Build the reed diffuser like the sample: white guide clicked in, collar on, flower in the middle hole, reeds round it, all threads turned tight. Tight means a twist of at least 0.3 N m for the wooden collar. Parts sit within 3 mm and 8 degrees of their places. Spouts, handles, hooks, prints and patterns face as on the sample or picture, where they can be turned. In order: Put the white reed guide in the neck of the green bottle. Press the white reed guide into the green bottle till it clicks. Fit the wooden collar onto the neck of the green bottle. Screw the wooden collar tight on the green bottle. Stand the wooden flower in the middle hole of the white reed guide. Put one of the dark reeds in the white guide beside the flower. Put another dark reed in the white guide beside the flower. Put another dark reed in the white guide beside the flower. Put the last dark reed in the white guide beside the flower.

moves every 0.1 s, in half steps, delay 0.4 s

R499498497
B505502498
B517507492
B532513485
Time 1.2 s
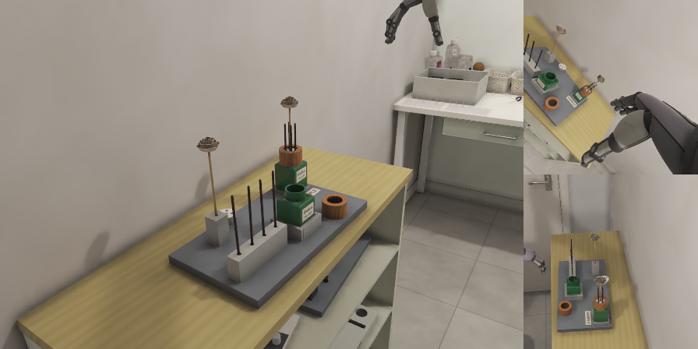C526 R574538477500600500416500555080t513490603i518589604m503590605r489590602e607499394

B543517480
B545518479
B539516481
B525511487
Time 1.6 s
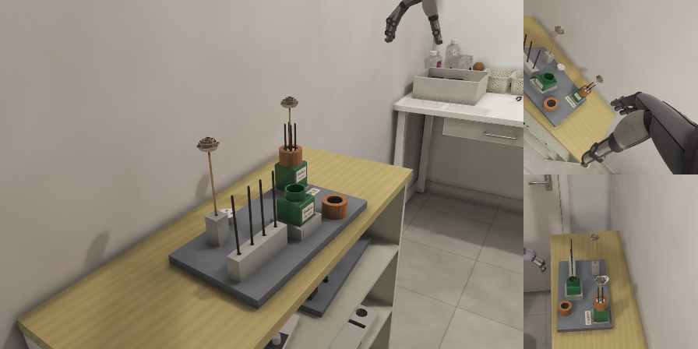C526 R573537478499600500417499556080t513490603i518589604m503590605r489590602e604499395

hold
hold
hold
hold
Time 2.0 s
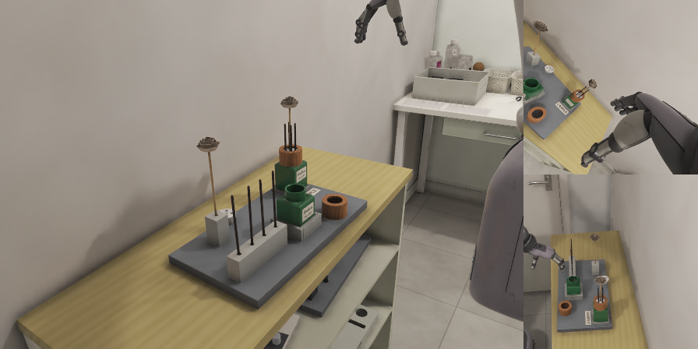C526 R559538486501600500421501561080t513490603i518589604m503590605r489590602e588499399

hold
hold
hold
hold
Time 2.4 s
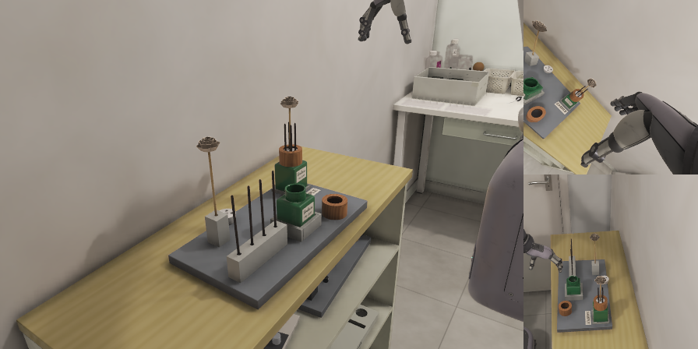C526 R562537485500600500421500561080t513490603i518589604m503590605r489590602e586499400

hold
hold
hold
hold
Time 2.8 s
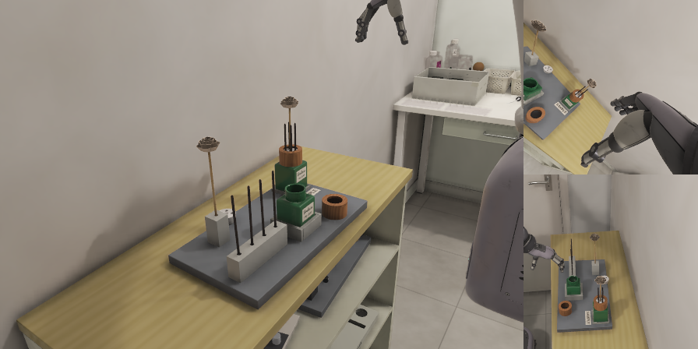C526 R560538486500600500421500561080t513490603i518589604m503590605r489590602e586499400

hold
R497498495
hold
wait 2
R499498497
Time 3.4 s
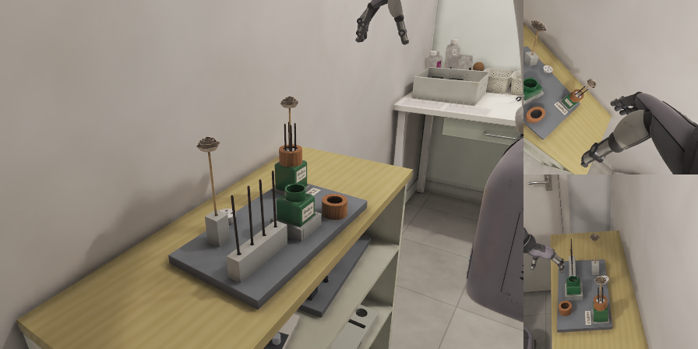C526 R560538486500600500421500561080t513490603i518589604m503590605r489590602e586499400

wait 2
R494500513t500508501i500492501m500492500r500492500e484506516
R483506526t500512501i500488501m500488500r500488500e472512529
R460528521t500512501i500487501m500488500r500488500e459514523
R436554505t500505500i500496500m500495500r500496500
R416574486t500504500i500497500m500495500r500495500
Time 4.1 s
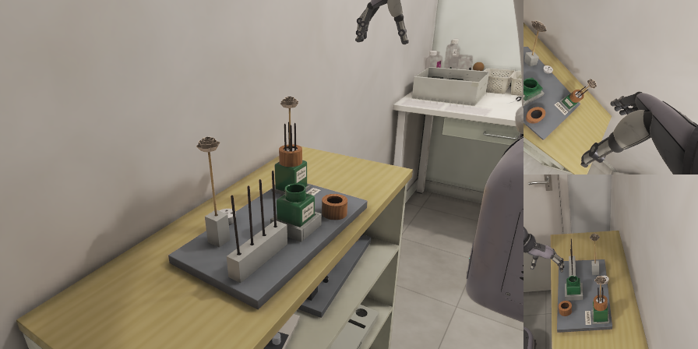C526 R560537485500600500421500561080t513490603i518589604m503590605r489590602e586499400

R406584472t500510500i500495500m500497500r500497500
R403588469t500503500i500498500m500497500
R403590469t500513500i500494500m500496500
R403592469t500497500i500501500m500499500
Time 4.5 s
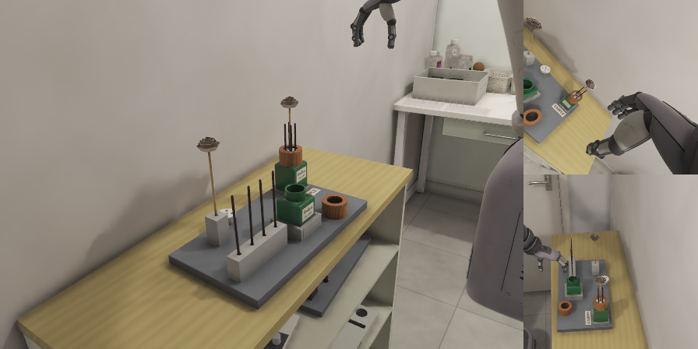C526 R555541489500600500421500561062t513502605i518576606m503578605r490578602e581501403

R403592467500502500500e466518495
R403592467e481512509
R403592467m500501500e490508520
R405592468e488510530
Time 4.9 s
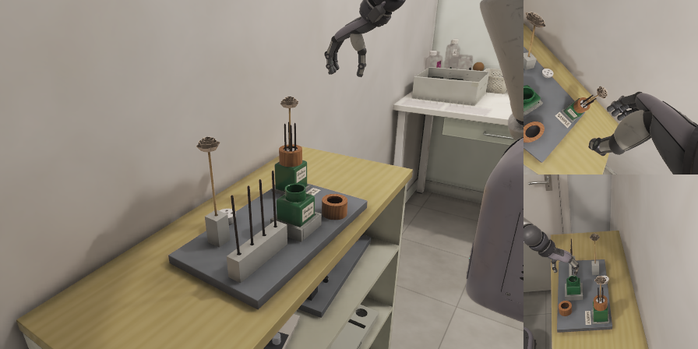C526 R540555485500600500421500561052t513508605i518573606m503574605r490575602e573504400

R403590467e482516532
R403590467e474522536
R403590467e462532534
R403590469e456538534
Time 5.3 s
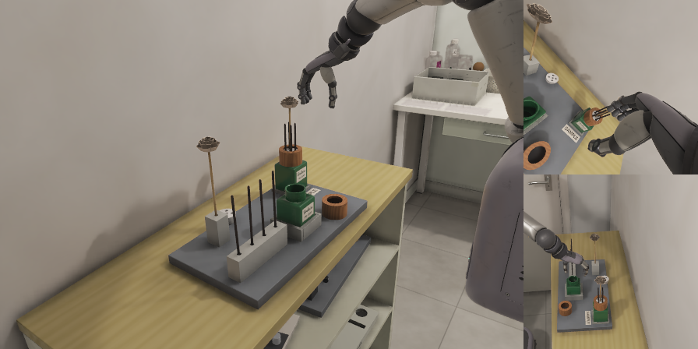C526 R525570480501600500421501562056t513505605i518574606m503574605r490575602e569506401

R403590469e447548527
R403590469e443554526
R403590467e441562521
R403590467e438570516
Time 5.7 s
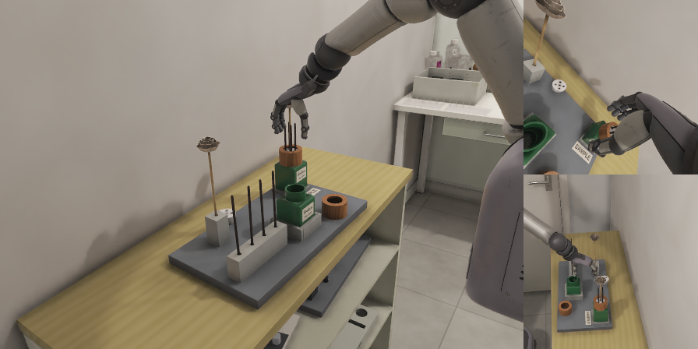C526 R509585475501600500421501562056t512505605i518574606m503574605r490575602e565509406

R403590467e437578514
R405588468e442582511
R413584470e446582510
R434572477e460570508
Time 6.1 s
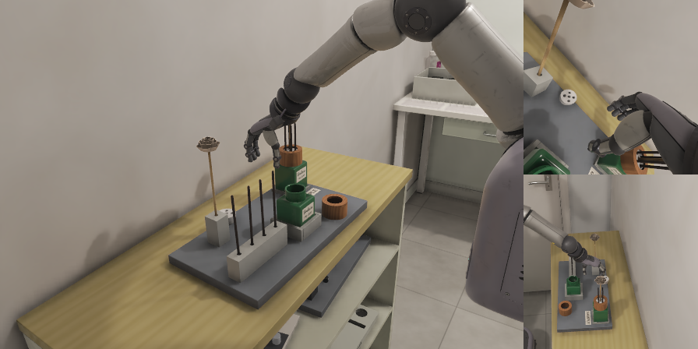C526 R494599471501600500421501562056t512505605i518574606m503574605r490575602e556518410

R459556485e471554506
R480534491e486532504
Re493516502
hold
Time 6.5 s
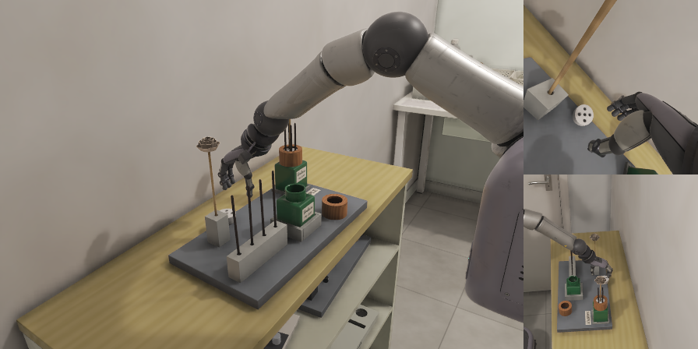C526 R479614466501600500421501562056t512505605i518574606m503574605r490575602e546531412

hold
hold
hold
hold
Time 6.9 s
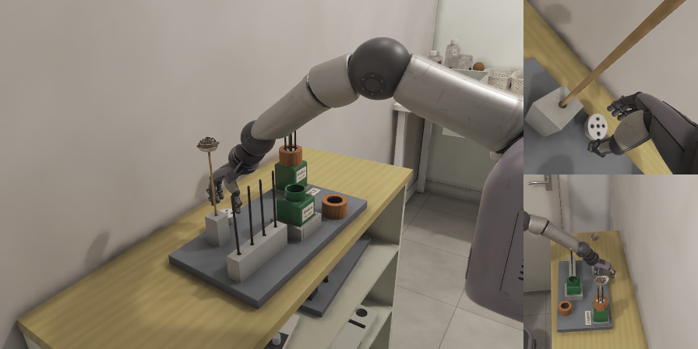C526 R473621464500600500421500562056t512505605i518574606m503574605r490575602e542537412

R504498499
hold
hold
hold
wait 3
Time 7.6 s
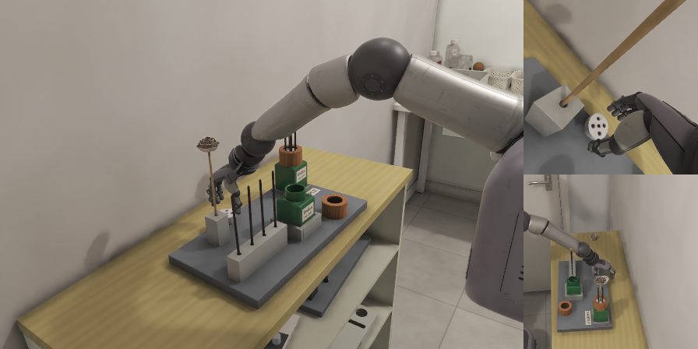C526 R473621464500600500421500562056t512505605i518574606m503574605r490575602e542537413

hold
R496506499
R494512498500502500500
R494520498
R496522499
R498524499
R500522500502500501500
hold
